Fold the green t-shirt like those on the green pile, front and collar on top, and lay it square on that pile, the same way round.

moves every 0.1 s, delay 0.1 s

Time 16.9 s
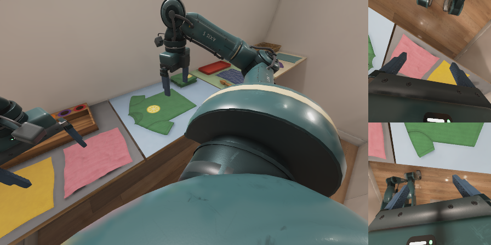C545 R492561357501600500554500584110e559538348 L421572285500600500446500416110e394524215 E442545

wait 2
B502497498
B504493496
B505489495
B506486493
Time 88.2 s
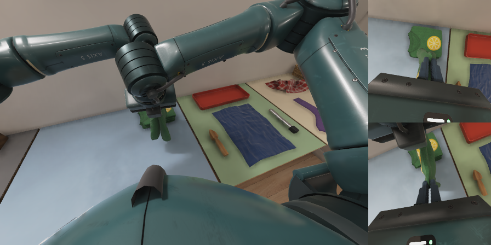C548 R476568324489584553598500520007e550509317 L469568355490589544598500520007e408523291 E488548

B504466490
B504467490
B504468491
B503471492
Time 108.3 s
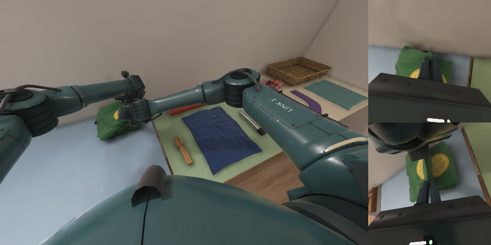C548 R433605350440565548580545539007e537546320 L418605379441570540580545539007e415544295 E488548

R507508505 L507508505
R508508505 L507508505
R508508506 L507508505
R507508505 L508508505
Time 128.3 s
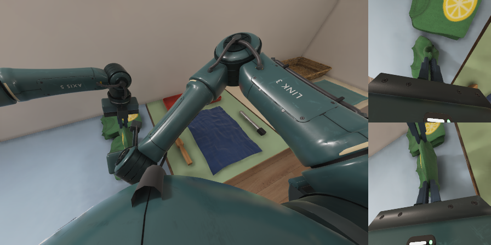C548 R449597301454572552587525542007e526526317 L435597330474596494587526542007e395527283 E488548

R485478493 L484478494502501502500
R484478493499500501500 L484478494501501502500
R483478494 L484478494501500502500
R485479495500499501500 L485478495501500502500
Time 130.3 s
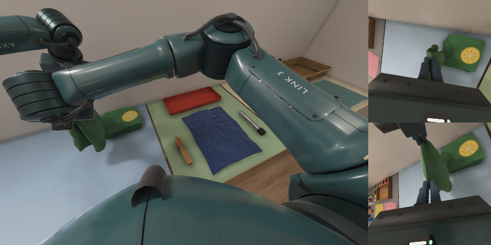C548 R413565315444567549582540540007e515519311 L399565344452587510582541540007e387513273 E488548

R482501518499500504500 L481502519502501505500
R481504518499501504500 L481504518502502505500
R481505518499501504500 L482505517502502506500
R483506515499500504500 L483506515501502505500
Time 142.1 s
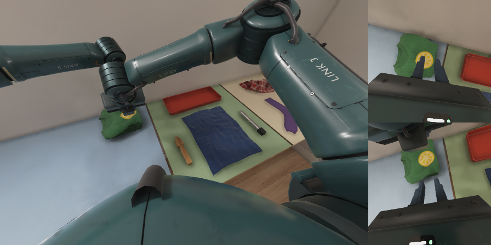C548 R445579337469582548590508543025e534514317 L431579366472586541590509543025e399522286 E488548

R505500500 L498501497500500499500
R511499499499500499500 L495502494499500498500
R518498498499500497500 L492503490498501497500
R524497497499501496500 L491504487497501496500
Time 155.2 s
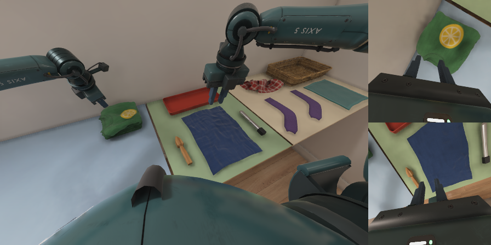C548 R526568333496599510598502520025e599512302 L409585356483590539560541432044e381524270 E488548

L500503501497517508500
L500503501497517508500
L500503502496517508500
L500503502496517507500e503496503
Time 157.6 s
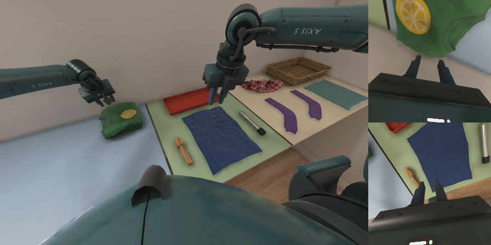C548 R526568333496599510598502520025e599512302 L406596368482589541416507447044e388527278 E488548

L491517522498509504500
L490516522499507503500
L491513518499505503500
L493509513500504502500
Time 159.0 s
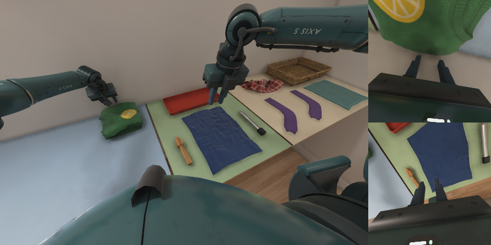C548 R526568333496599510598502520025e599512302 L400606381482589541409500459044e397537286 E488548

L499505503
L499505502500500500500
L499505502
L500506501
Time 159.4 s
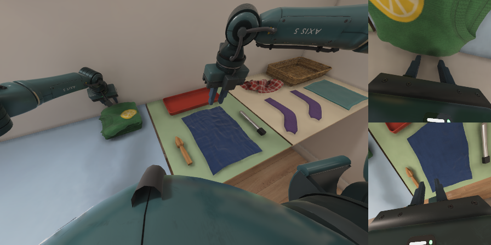C548 R526568333496599510598502520025e599512302 L400608382482589541408500460044e399539287 E488548

L500506501
L500506500
L500506500
L500506500
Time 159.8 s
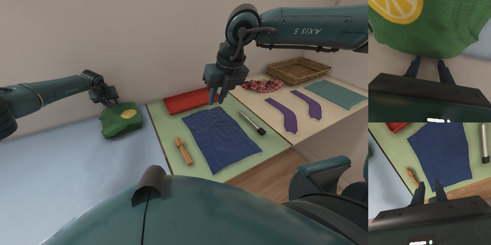C548 R526568333496599510598502520025e599512302 L400611382482589541408500460044e400540288 E488548

L500506500
L500506500
L499506500
L499505501
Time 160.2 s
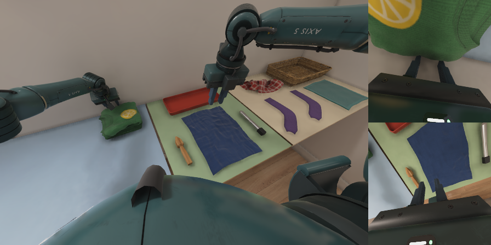C548 R526568333496599510598502520025e599512302 L400613382482589541408500460044e401542288 E488548

L500504500
hold
L501501498
L501501496
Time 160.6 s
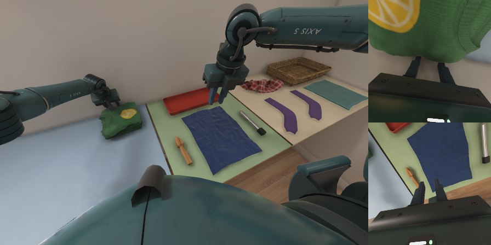C548 R526568333496599510598502520025e599512302 L400615382482589541408500460044e401543288 E488548

L502500495
L502500495
L503500495
L503500495
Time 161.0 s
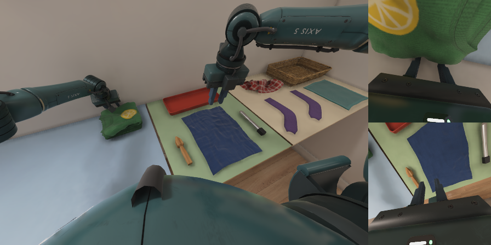C548 R526568333496599510598502520025e599512302 L401615380482589541408500460044e399542287 E488548

L502500495
L502500494e496494498
L503500494
L503499495
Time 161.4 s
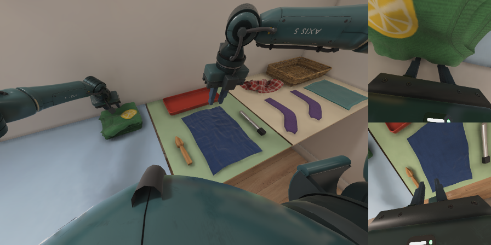C548 R526568333496599510598502520025e599512302 L402615378482589541409500460044e397540286 E488548

L502499495
L502499495
L502499495
L502499495
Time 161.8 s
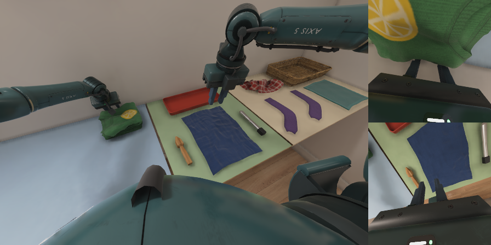C548 R526568333496599510598502520025e599512302 L403614376482589541408500460044e395538285 E488548

L502499496
L502499497
L501499498
hold
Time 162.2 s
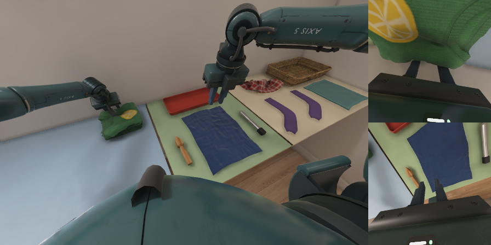C548 R526568333496599510598502520025e599512302 L403614374482589541408500460044e394537284 E488548

hold
hold
L499498502
L498496503
L498492504
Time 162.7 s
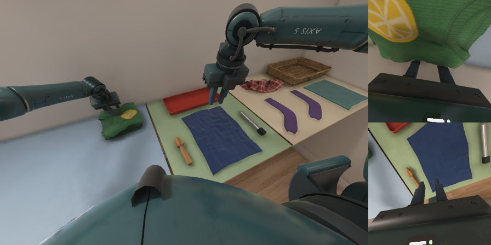C548 R526568333496599510598502520025e599512302 L403613374482589541408500460044e394537284 E488548

L499488504
L499484504
L499482502
L499482500499500500500
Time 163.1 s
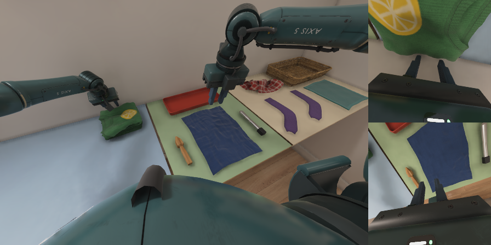C548 R526568333496599510598502520025e599512302 L402608376482589541408500460044e394535284 E488548

L501482498498500499500
L502482495496500498500
L503482492496500498500
L504484489496500498500
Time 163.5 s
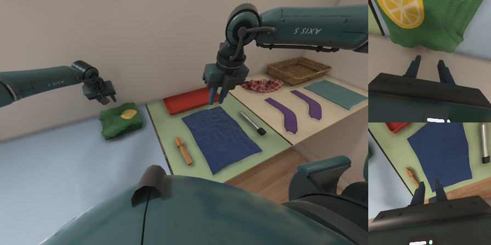C548 R526568333496599510598502520025e599512302 L403599374483591537408500460044e393531283 E488548

L504485488495500498500
L504486488494500497500
L504487488494500497500
L505488486494500497500
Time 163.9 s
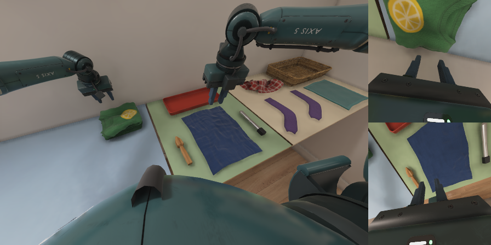C548 R526568333496599510598502520025e599512302 L404594370486594531408500460044e392528281 E488548

L505490485493500497500
L505490485493500497500
L505490484493500497500
L505491482493500497500
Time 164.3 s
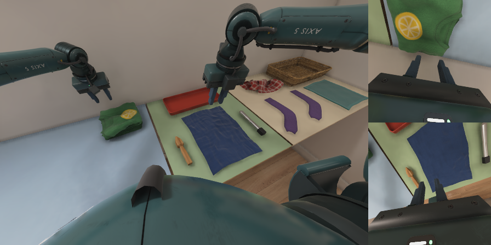C548 R526568333496599510598502520025e599512302 L406589363490597522408500460044e391525280 E488548

L505492481493500497500
L505493482493500497500
L504495485494500497500
L503497488495500498500
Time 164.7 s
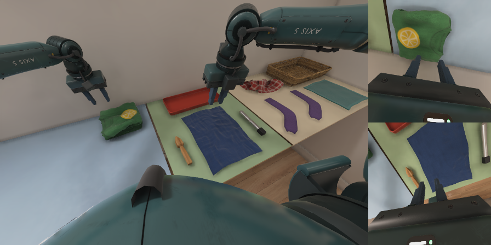C548 R526568333496599510598502520025e599512302 L408586355494599512408500460044e389523278 E488548

L503498491497500498500
hold
L500499499
Le501496500
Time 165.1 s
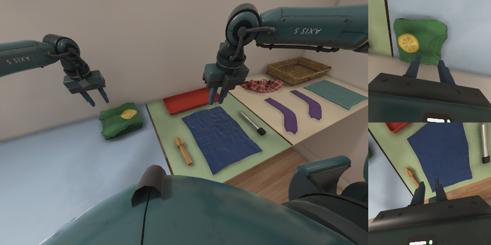C548 R526568333496599510598502520025e599512302 L409585352497600508408500460044e387523277 E488548

hold
hold
L502502496499500500500
L504504491
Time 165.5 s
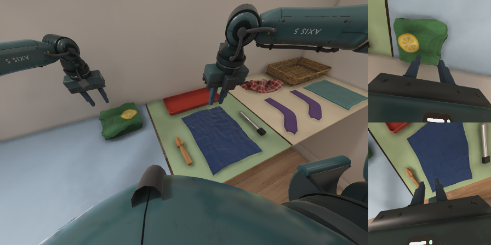C548 R526568333496599510598502520025e599512302 L409585352497600508408500460044e388522276 E488548

L506505485499499500500
L508507481498499499500
L509510479497500499500
L510513478
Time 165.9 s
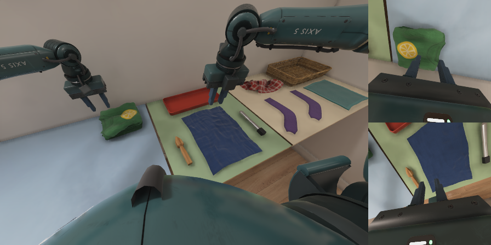C548 R526568333496599510598502520025e599512302 L412587346497600506409500459044e385522274 E488548

L510515478498500499500
L509516479497500499500
L508517481497500499500
L507518483498500499500
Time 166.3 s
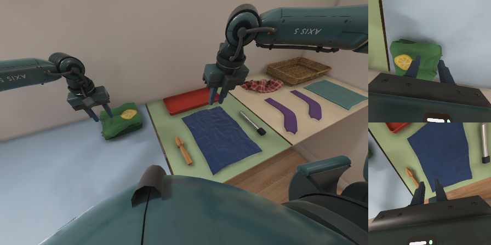C548 R526568333496599510598502520025e599512302 L416594336498600502409499459044e382524270 E488548

L507521484
L507523486499500499500
L506525488e499506500
L504526490499500500500
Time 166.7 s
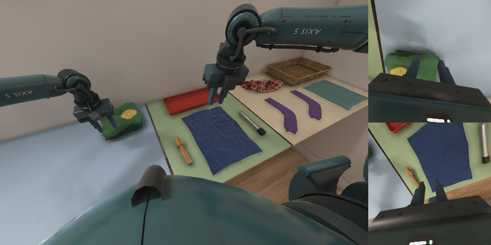C548 R526568333496599510598502520025e599512302 L419603330499600501409500459044e380527269 E488548

L502527494499500500500
L501527497
L500524500
L500521501
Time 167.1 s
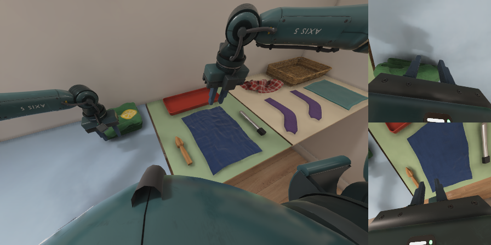C548 R526568333496599510598502520025e599512302 L420614327499600499409499459044e380531270 E488548

L500516500
L500511500
L500506500
hold
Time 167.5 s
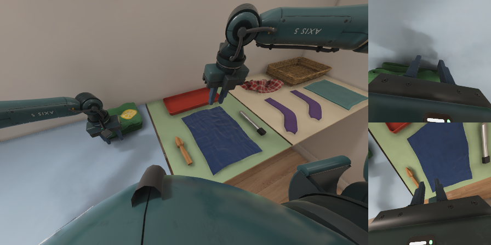C548 R526568333496599510598502520025e599512302 L420620327500600499409499459044e381534271 E488548

hold
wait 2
L499500501
L498500503
L498500504
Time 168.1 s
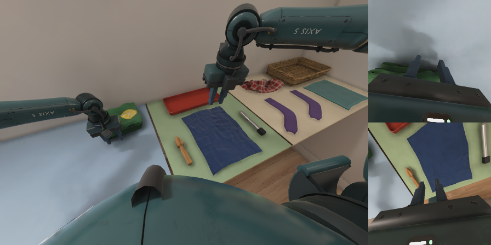C548 R526568333496599510598502520025e599512302 L420621328500600500409499459044e381535271 E488548

L498500504
L498499505
L498499505
L498499505
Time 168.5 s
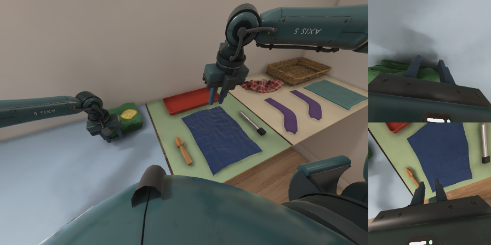C548 R526568333496599510598502520025e599512302 L419620330500600500409500459044e381535272 E488548

L498498505
L497497505
L498497504
L498497504
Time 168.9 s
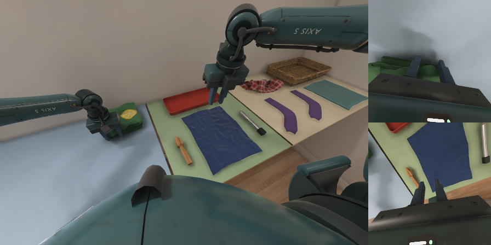C548 R526568333496599510598502520025e599512302 L418620332500600499409499459044e382535273 E488548

L498497505
L498497505
L498497505
L498498505
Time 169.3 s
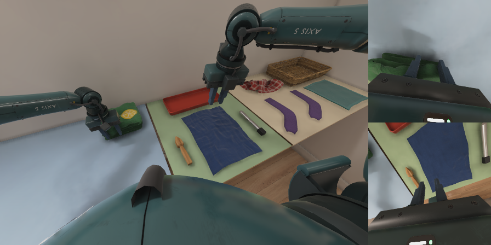C548 R526568333496599510598502520025e599512302 L417618334500600499409499459044e382535273 E488548

L497498505
L497499505
L498499505
L498500505
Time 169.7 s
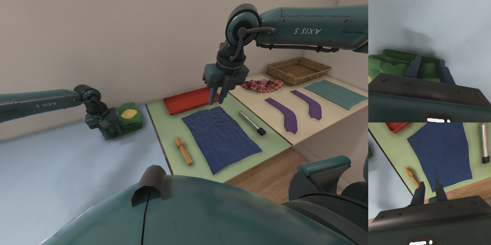C548 R526568333496599510598502520025e599512302 L416618336500600500409499459044e383535274 E488548

L498500506
L497500506
L498499505
L498499504
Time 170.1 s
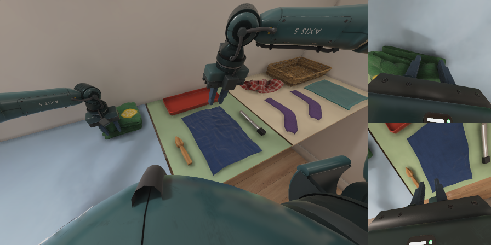C548 R526568333496599510598502520025e599512302 L415618338500600499409499459044e384535275 E488548

L498500504
L499500503
hold
hold
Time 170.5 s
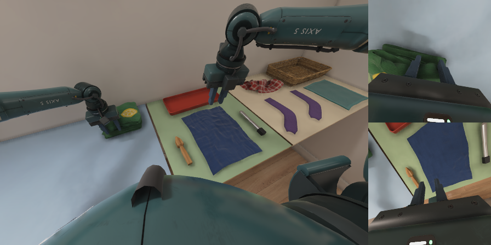C548 R526568333496599510598502520025e599512302 L414617340500600499409499459044e385535276 E488548

hold
L501500497
L503500494501500499500
L505500490
L506499486
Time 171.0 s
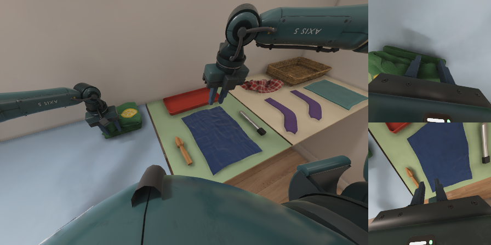C548 R526568333496599510598502520025e599512302 L415617338500600500409501459044e384535275 E488548

L506497482e493494492
L506494481500501500500e492492490
L504489483e492489489
L502485486e492492489
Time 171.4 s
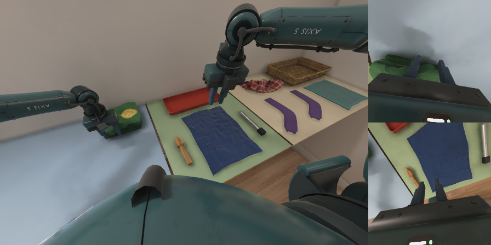C548 R526568333496599509598502520025e599512302 L418615331500600501408501460044e381533271 E488548

L498483490e493492490
L495483493
L492481495
L492480495
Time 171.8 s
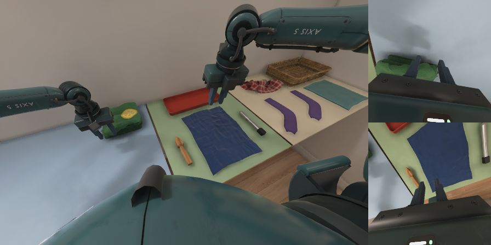C548 R526569333496599510598502520025e599512302 L416608327500600501408501460044e378529267 E488548

L491480496
L491480496
L491479497
L491479497
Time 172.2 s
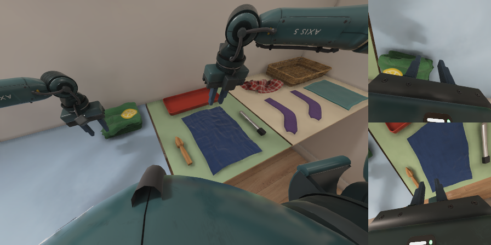C548 R526569333496599510598502520025e599512302 L413599325500600501408501460044e375526262 E488548

L491480497
L491481497
L490481498
L490481499
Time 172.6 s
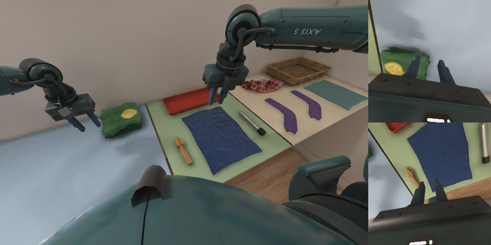C548 R526569333496599510598502520025e599512302 L409591324500600501408501460044e373524258 E488548

L489481501
L488482501
L487482502e500492496
L487482503
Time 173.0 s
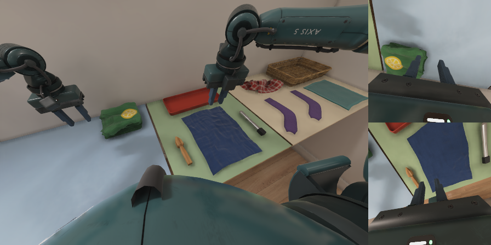C548 R526569333496599510598502520025e599512302 L403582324500600501408501460044e372521255 E488548

L489484503
L490487502
L492490502
L494493502
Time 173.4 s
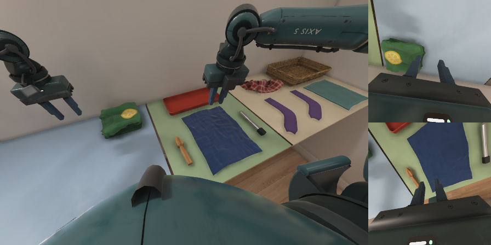C548 R526568333496599510598502520025e599512302 L399576325500600501408500460044e372519254 E488548

L497496501
hold
hold
hold
R500500499500500500540 L499499496500500500540
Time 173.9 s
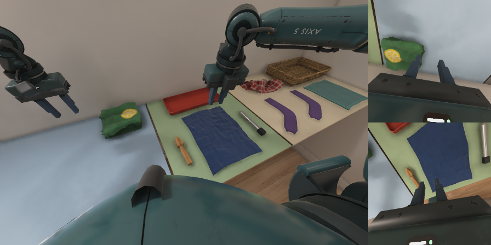C548 R526568333496599510598502520025e599512302 L398575326500600501408500460044e372519254 E488548

R501500499499500500540 L498497492500500499540
R502499498499500500540 L496495486500500499540
R502499497499500500540 L494494481500500500540
R503498497499500499540 L493493477500499500540
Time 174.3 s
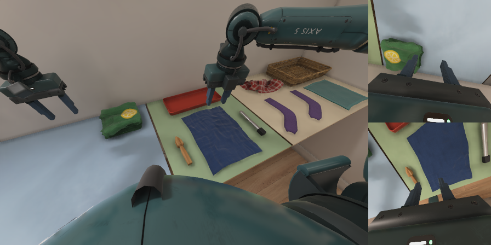C548 R526568333495600509598503520048e599512302 L397574322501600500408501460062e371519251 E488548

R503498497499500499540 L493493474499499500539
R503498496499500499540 L492493473
R503499496499500499535 L493493473
R504498496 L493494472
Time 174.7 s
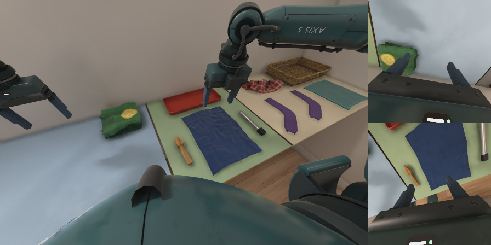C548 R527568331497600507598502520084e600512301 L394570312501600500409501459098e367521241 E488548

R504498496499500500500 L493495472
R503498496 L494495472
R503499496499499499500 L494495472
R504499496498500499500 L494497471
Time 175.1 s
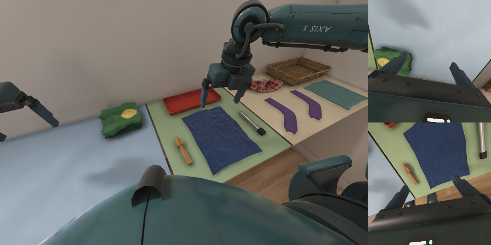C548 R529567329497600506598502520110e601512300 L391568300501600500409501459110e364525230 E488548

R504499497 L494497472
R503498497499500499500 L495497474
R503498497 L496498477
R502499497 L497499483
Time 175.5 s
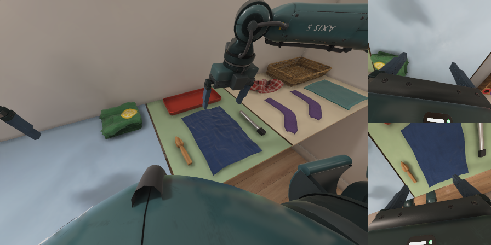C548 R530566328498600504598501520110e602512300 L388566288500600500409501459110e363530219 E488548

R502500498499500500500e500497498 L498500489
L499500495
L500500498
hold
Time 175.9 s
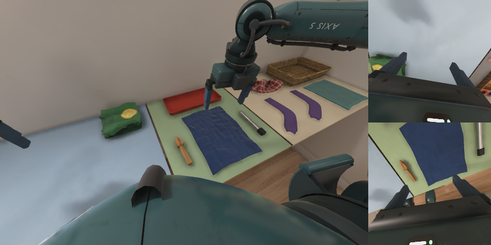C548 R531566327499600503598501521110e602511299 L387566283500600500409500459110e363533214 E488548

hold
hold
hold
hold
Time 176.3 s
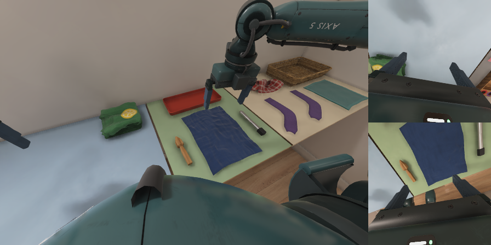C548 R531566327499600503598501521110e602511299 L387566283500600500409500459110e363533214 E488548

hold
hold
hold
hold
